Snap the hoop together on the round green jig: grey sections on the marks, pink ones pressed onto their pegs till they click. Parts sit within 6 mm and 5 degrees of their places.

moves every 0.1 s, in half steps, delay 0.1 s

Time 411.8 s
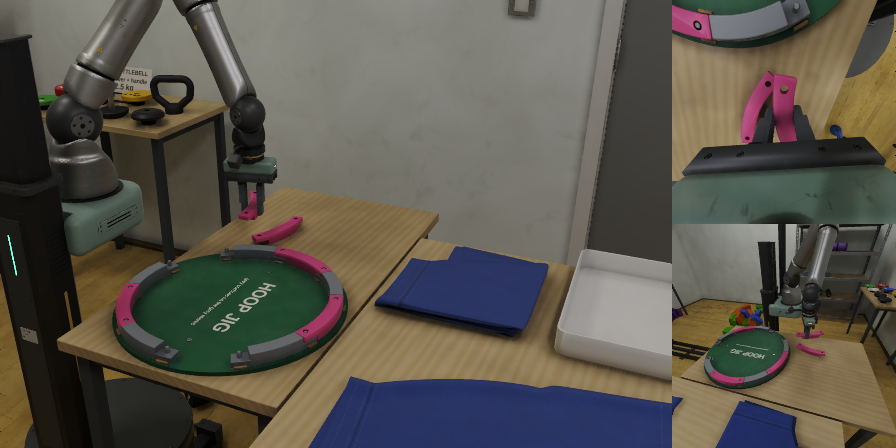C524 R452655617500600500401500512025e407523647

R478500469500438500500
R478500469500438500500
R479500467500438500500
R479500467500438500500
R479498467500438500500
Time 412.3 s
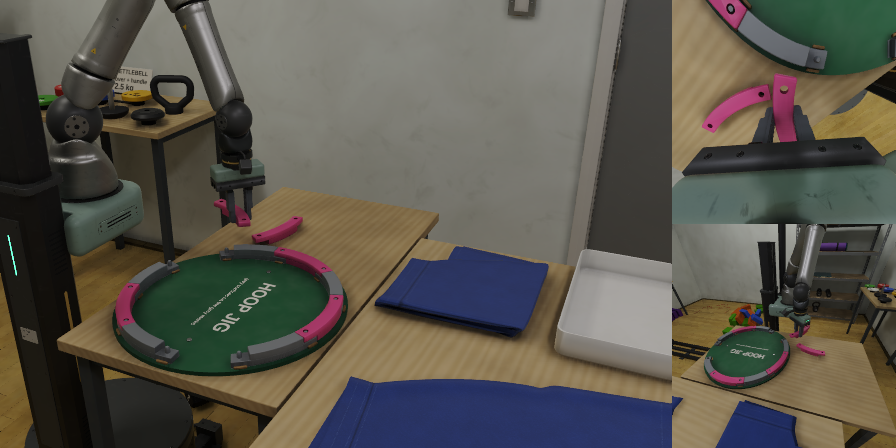C524 R446655608500600500412500453025e406519634

R478500469499438502500
R478500469500438500500
R478500469500436500500
R479500467500436500500
R481500468500438500500
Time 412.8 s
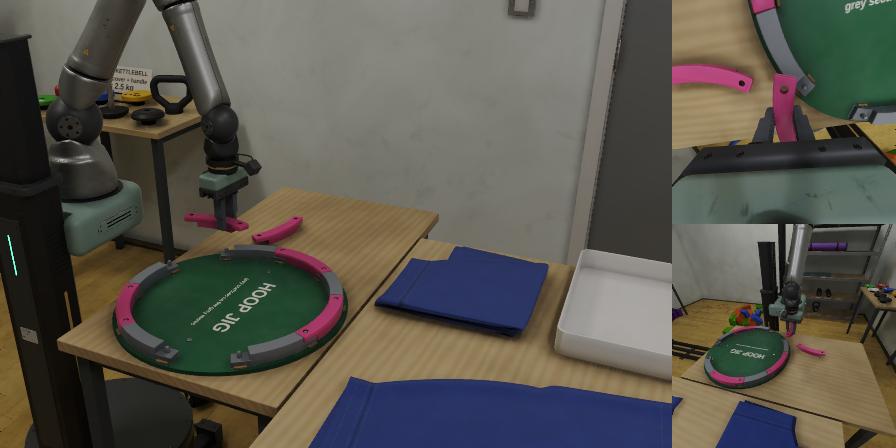C524 R439655599500600500455500411025e404516623

R478500469500438500500
R476500468499438502500
R479500467499438502500
R481500470500442500500
R484506474500450500500
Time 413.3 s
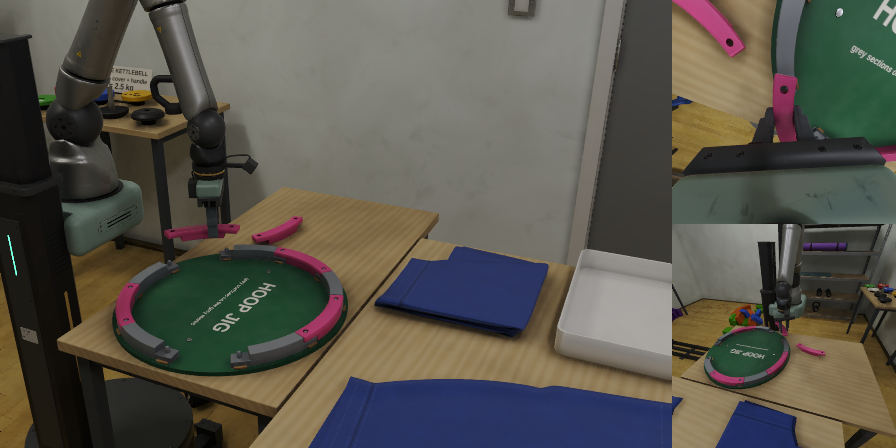C524 R434655590500600500513500401025e401515612

R487520482500464500500
R492532489500478500500
R496524494500490500500
R498508499500496500500
hold
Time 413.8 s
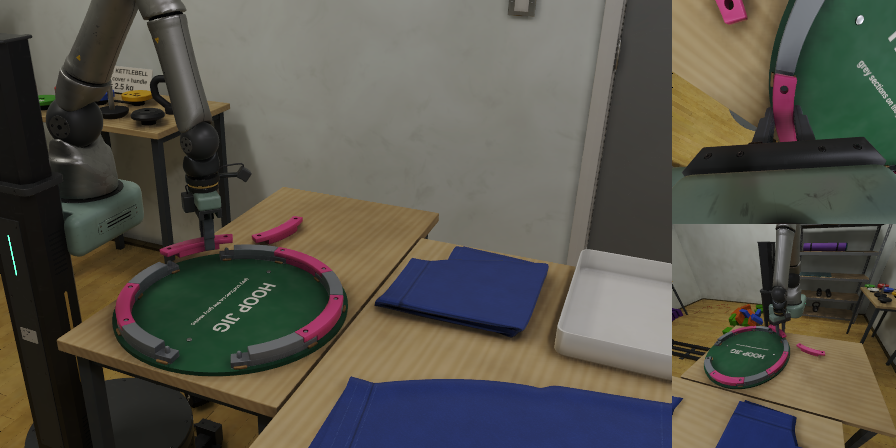C524 R431660586500600500537500407025e403517605

hold
R500510500497500505500
R500520500495500509500
R500520500496500507500
R499514497
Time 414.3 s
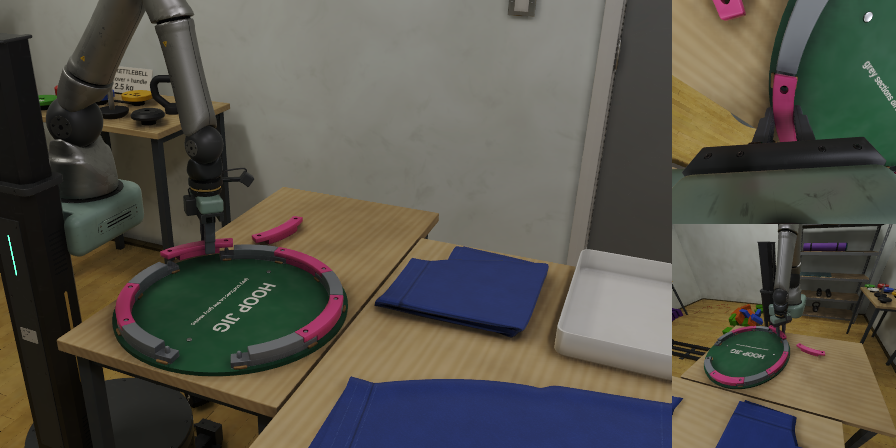C524 R431663587496600498537500407025e407519606

R501508498
R500504500
R500506500502500496500
R500510500504500493500
R500512500504500493500
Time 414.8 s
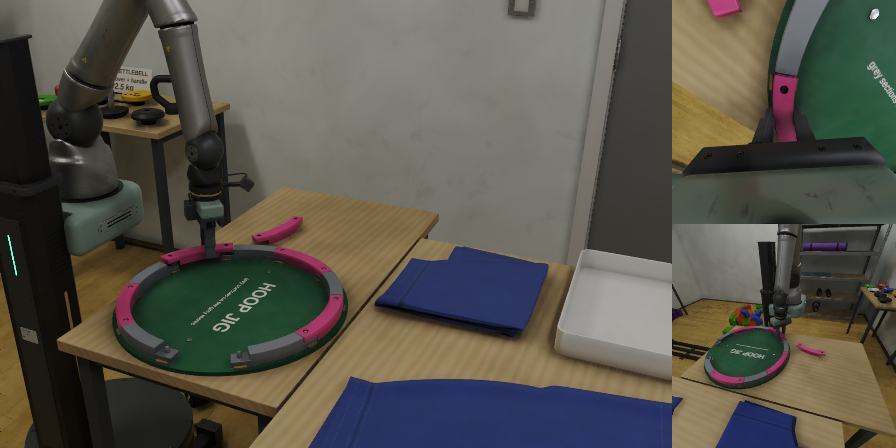C524 R431666586497600499538500407025e409521605

R501510503503500495500
hold
R500504500
hold
hold
R499512502499500502500
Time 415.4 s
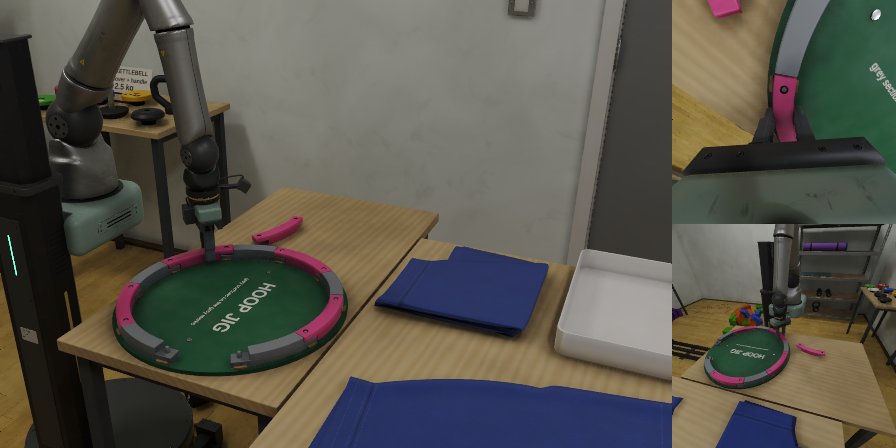C524 R431667587501600500538500407025e409522600

R497522501498500504500
R497528501
R497532501500500504500
R496534503
R497532501
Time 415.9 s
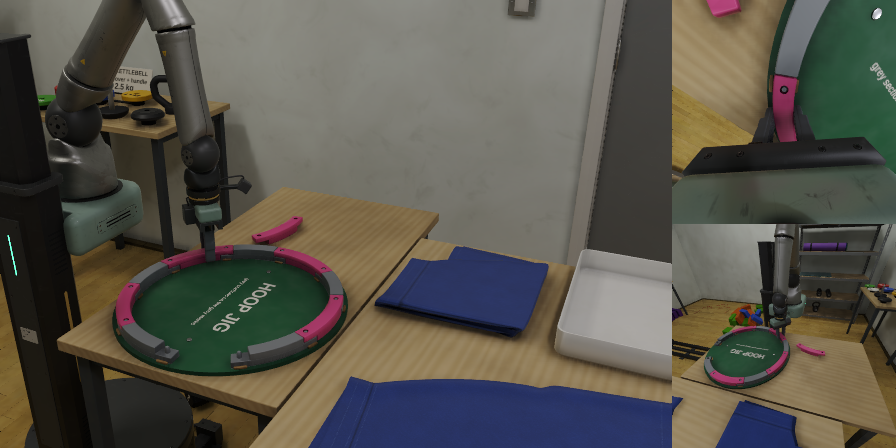C524 R431667587500600499537499407025e410522601

R499518502502500501500
R500504500503500499500
R500500500
hold
hold
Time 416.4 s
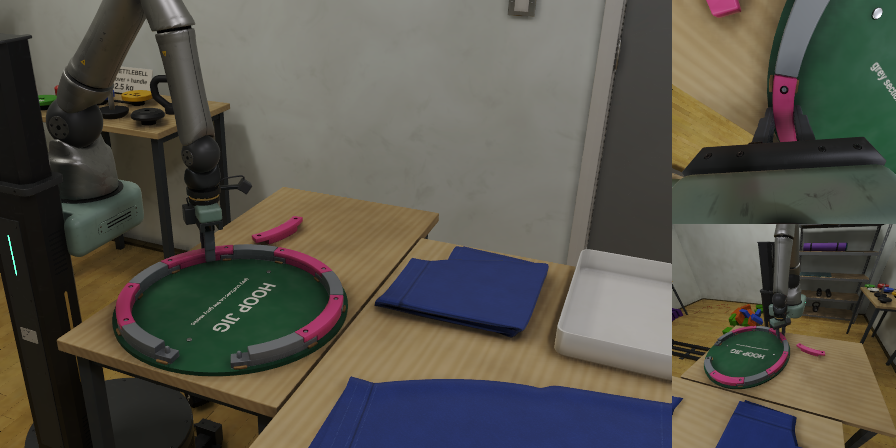C524 R431667587499600500537500407025e409522601

R500500500501500498514
hold
hold
hold
hold
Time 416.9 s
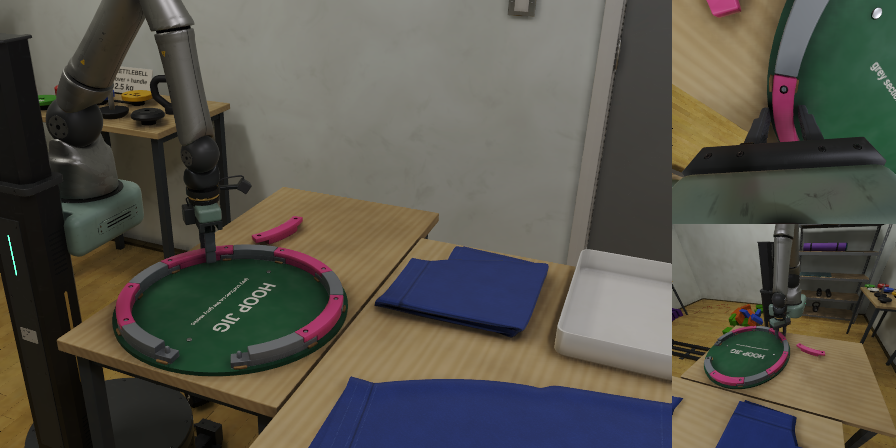C524 R431667587500600500537500407039e409522600

hold
R502470501
R504442502
R512442513500496500500
R528460525500492500500
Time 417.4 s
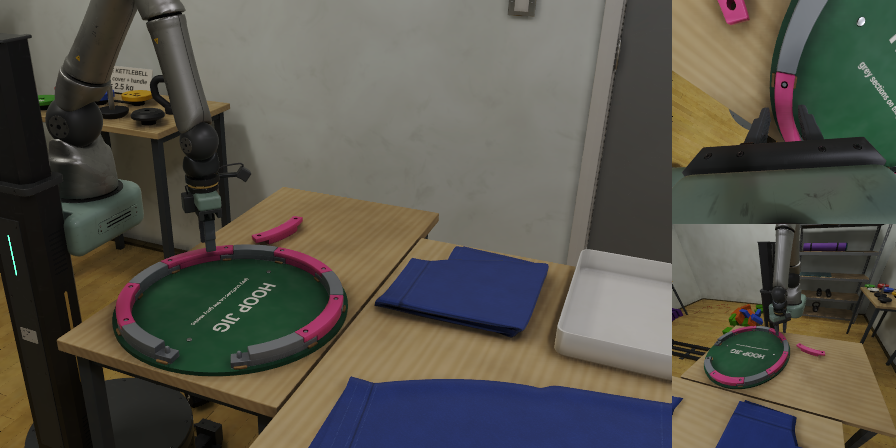C524 R432659587501600500538500407039e403518604

R550480543499484502500
R568494557500480500500
R576502563500478500500
R575502565500478500500
R573500564500478500500
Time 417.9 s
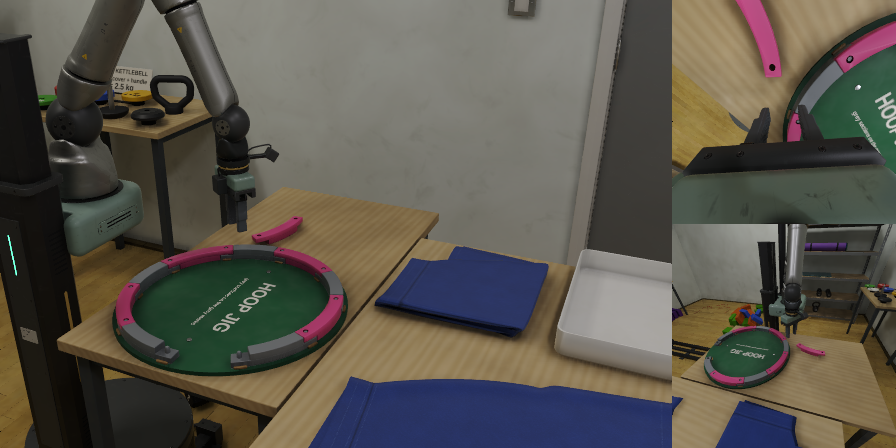C524 R448655601500600500553500415039e405517613

R565502558500480500500
R552512544501484498500
R536520530501488498500
R518516514
hold
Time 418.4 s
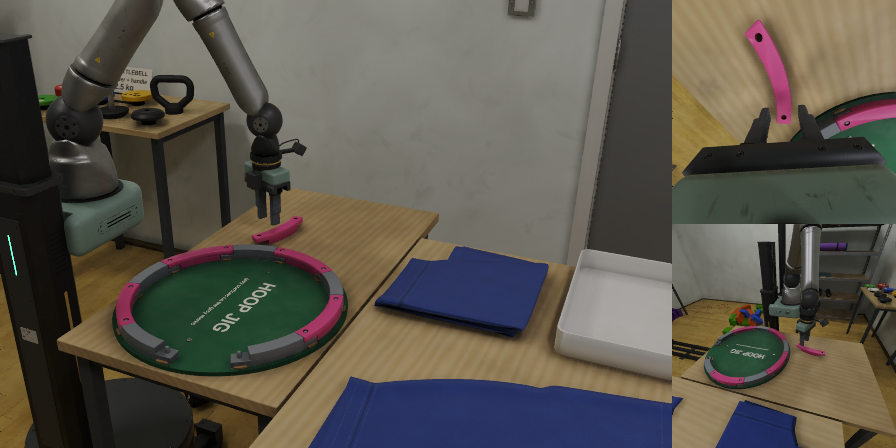C524 R462658613500600500565500424039e413522620

hold
hold
R500530500
R498556499
R498554499
R498534499
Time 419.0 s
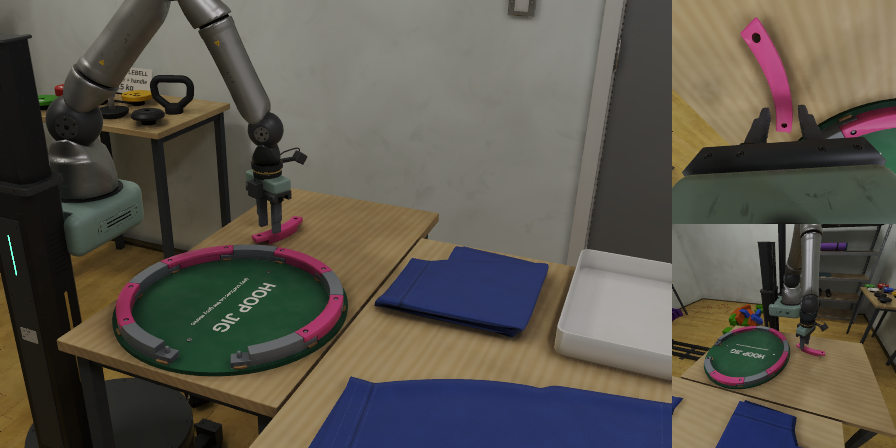C524 R462664613500600500565500424039e419526619

R500516500
hold
R500500500
R500500500500500500461
hold
hold
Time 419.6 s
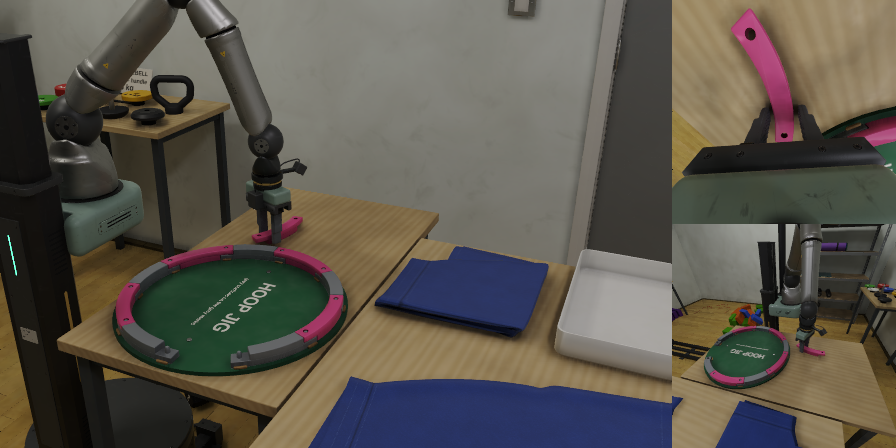C524 R462669613500600500565500424039e422529619

hold
hold
hold
hold
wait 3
R500470500
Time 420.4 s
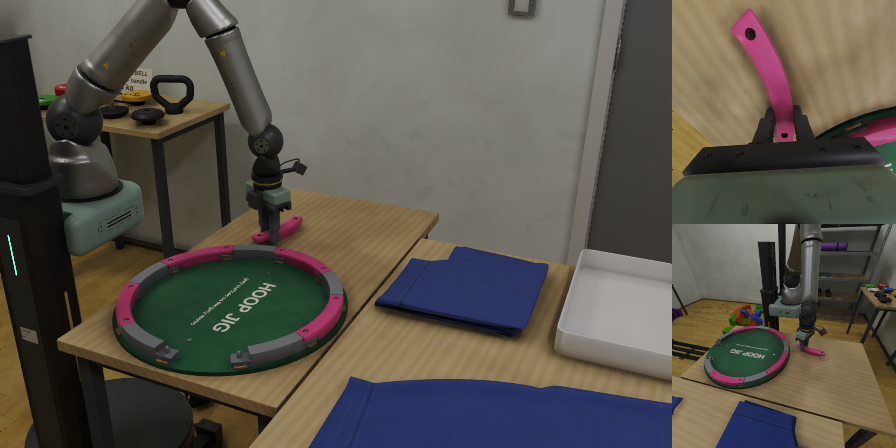C524 R462669613500600500565500424025e422529619

R499440497500502500500
R496434482500506500500
R492446462499508502500
R485470432499516502500
R479490409500522500500
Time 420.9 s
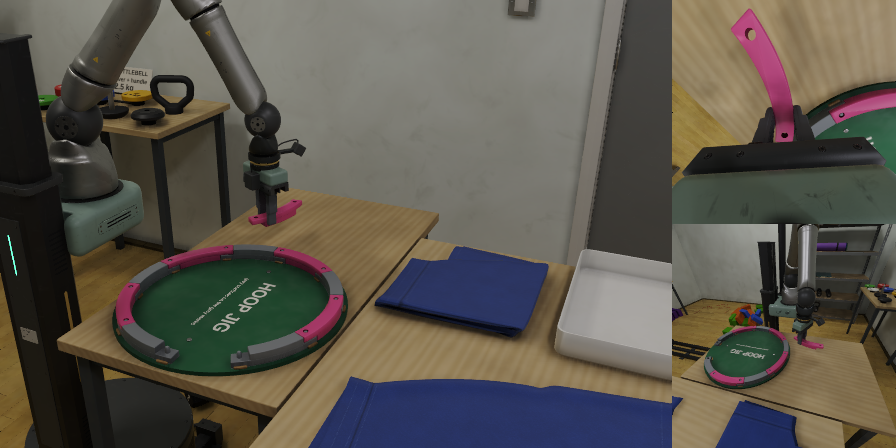C524 R461655607500600500561500421025e412522618

R476500396502524501500
R476500396500526500500
R478500397500526500500
R477500399500524500500
R476500396498524499500
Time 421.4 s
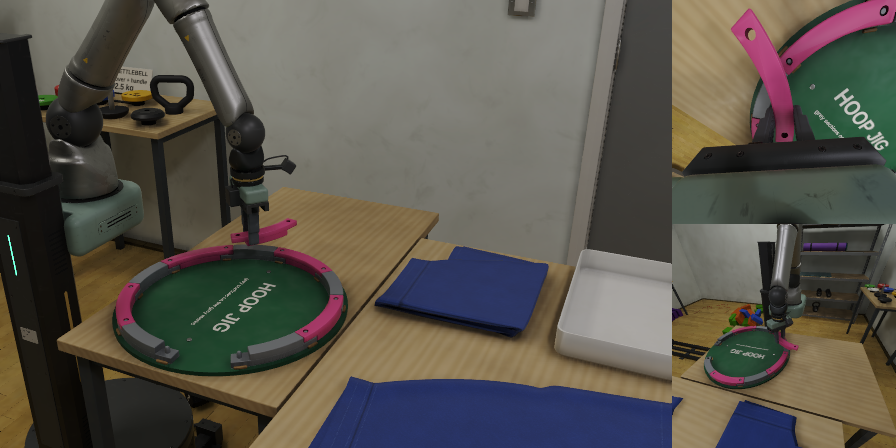C524 R454655579500600501540501409025e410521605

R476500396498524499500
R477500399500524500500
R477500399500524500500
R478500397500524500500
R478500397500526500500
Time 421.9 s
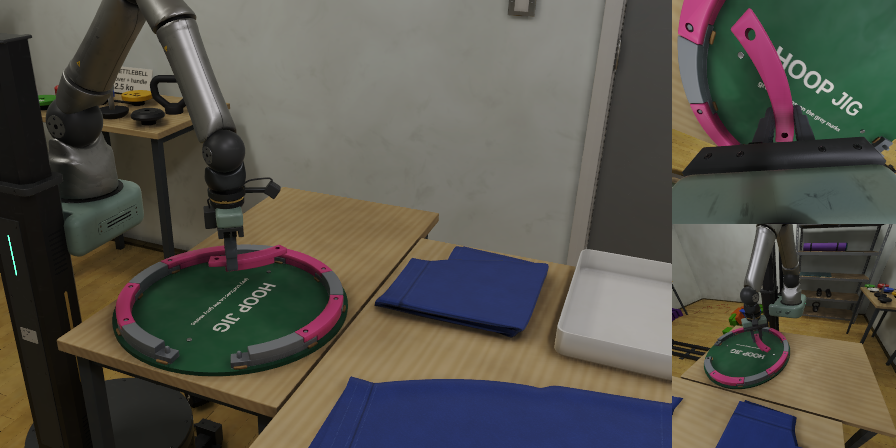C524 R448655550500600500518500402025e409524592

R476500396498526499500
R476500398498524499500
R477500399500524500500
R478500397500524500500
R478500397500524500500
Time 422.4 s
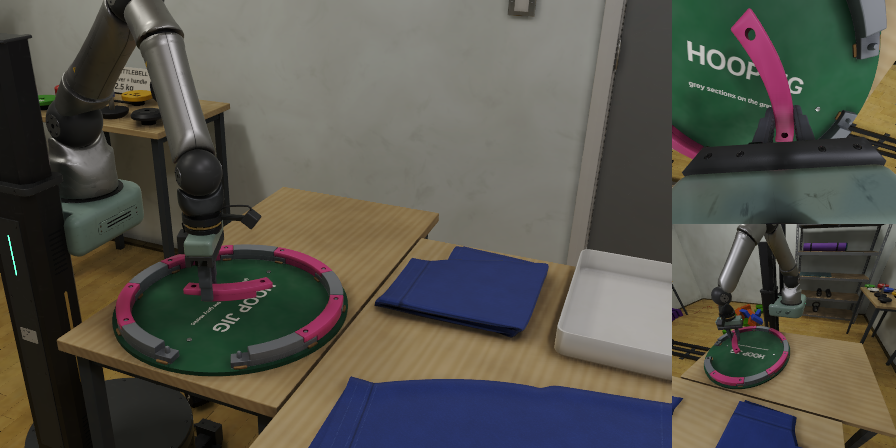C524 R441655521500600500494500400025e410531578

R477500399498524499500
R478502406498524499500
R481506418500520500500
R486522439500514500500
R492532462498510499500
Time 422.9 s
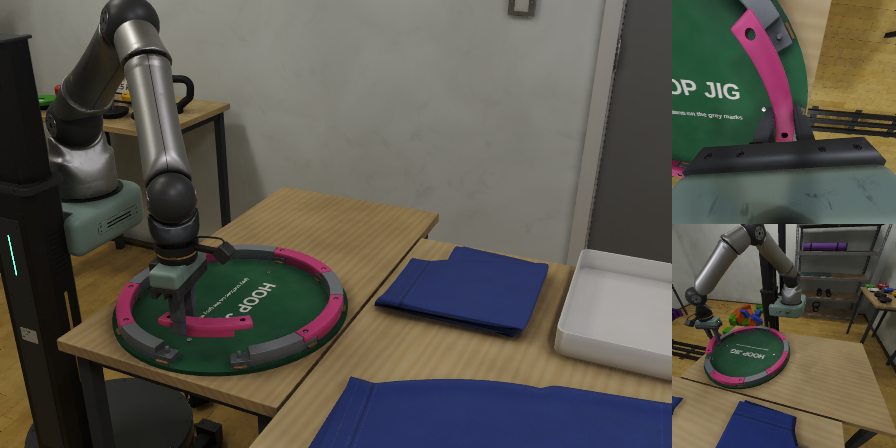C524 R436656496500600501473501404025e410542564

R497524483
hold
hold
hold
R502510501500500496500
R503520499498502490500
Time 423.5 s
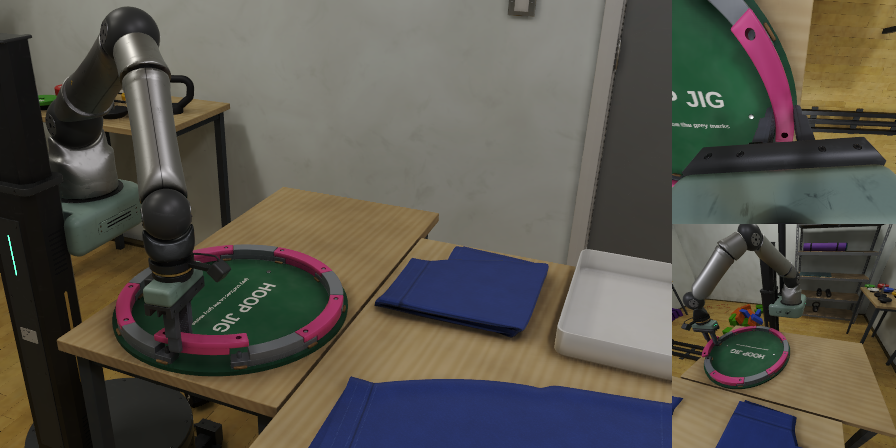C524 R435660493500600500470500405025e410546560

R501520498500502491500
R500514500
R498508499
R497504501499500502500
R497506501499500506500
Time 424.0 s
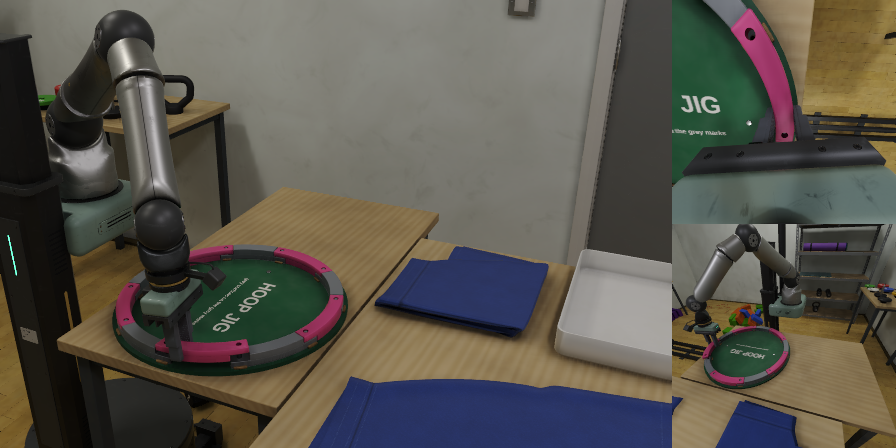C524 R435665492506600500469501405025e408548558

R497510501500500509500
R500512500501500507500
R502510501
R502506501
R502506501500500500500
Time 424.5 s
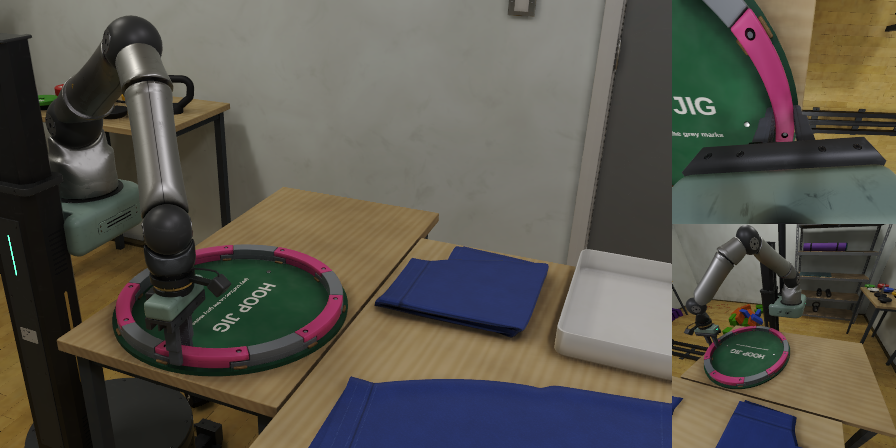C524 R435667493500600500469500405025e411550558

hold
hold
R501518503
R501530503500500496500
R500538504
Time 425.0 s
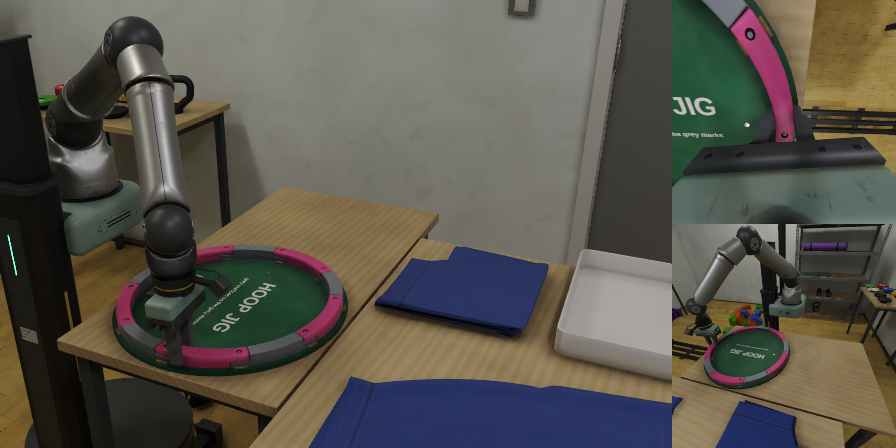C524 R435667493499600500469499405025e412550558

R500546504
R499548506
R500544504
R501524503
R502504501503500504500
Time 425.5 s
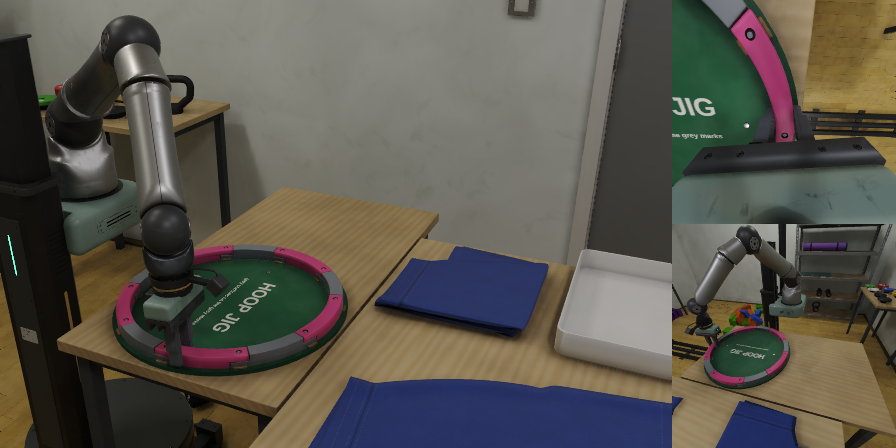C524 R435667493502600499469499405025e411550558

R502500501
hold
R499500502501500503500
hold
R500502500501500503515
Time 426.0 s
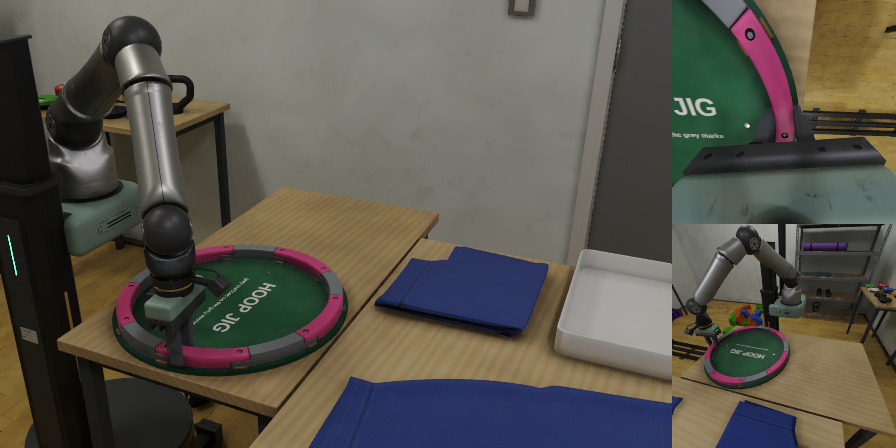C524 R435667493501600500469500405025e411550558

hold
R500500500
hold
hold
hold
R498470499
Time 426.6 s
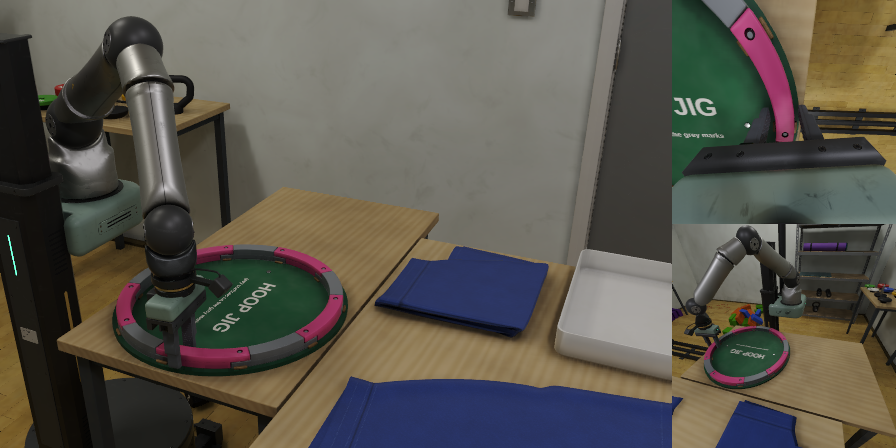C524 R435667493500600500469500405040e412550558

R500438500
R500422500
R500420500500500500538
R500418500
R500420500500500500540
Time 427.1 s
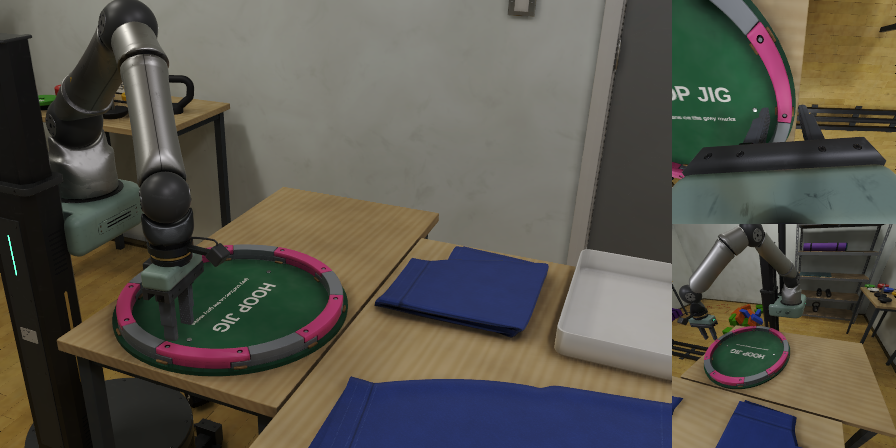C524 R435651493500600500469500405054e409542563

R500436500502500501532
R500454500
R500476500
hold
hold
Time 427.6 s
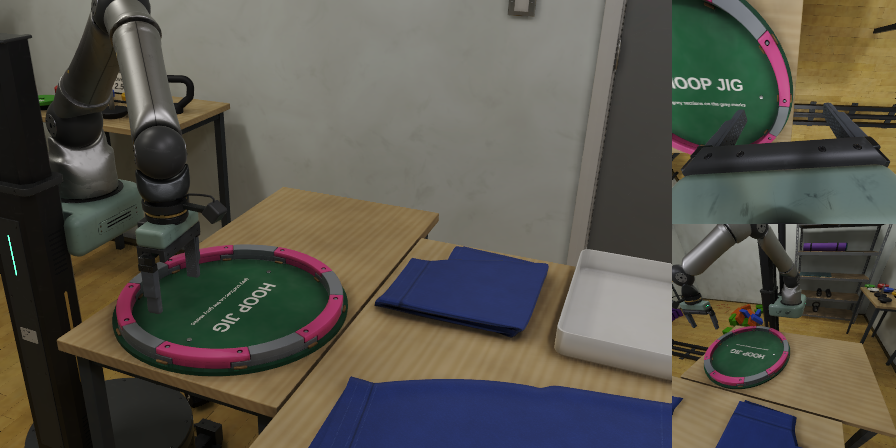C524 R435635493500600500469500405110e405536567

hold
hold
hold
hold
hold
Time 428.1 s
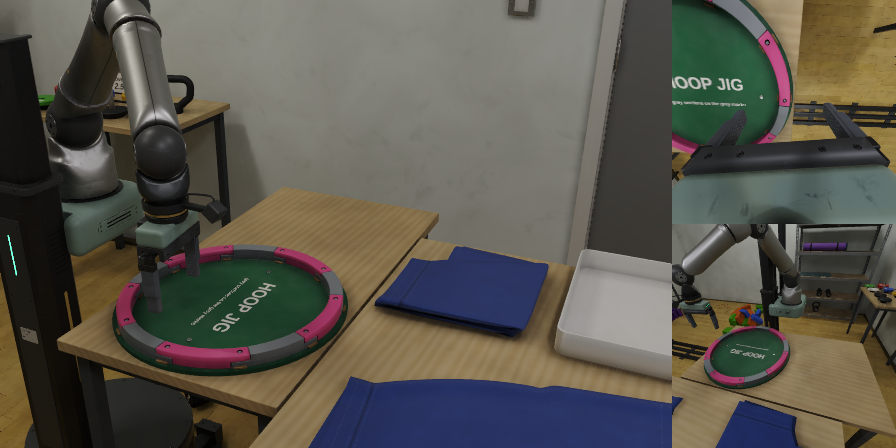C524 R435636493500600500469500405110e405536567

hold
hold
hold
hold
hold
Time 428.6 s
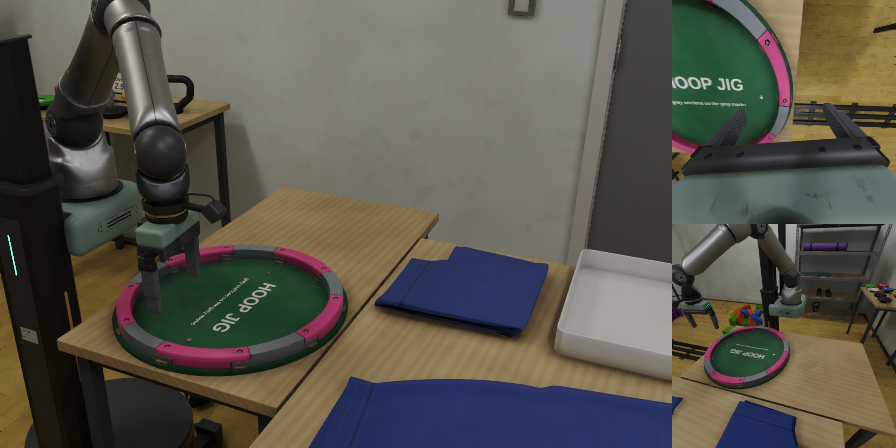C524 R435636493500600500469500405110e405536567

done
